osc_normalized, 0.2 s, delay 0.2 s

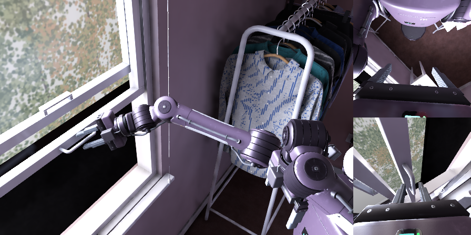R 788 -359 1391, 92 -8 -38, -33 33 -88, 34. L 308 -6 1453, 0 0 -100, 0 100 0, 110. Camera 633 380 2074, -14 -75 -64, -98 17 1

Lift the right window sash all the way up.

[-0.145, 0.011, 0.055, 0.000, 0.000, 0.000, 0.38, -0.003, 0.001, 0.001, 0.000, 0.000, 0.000, -1.00]
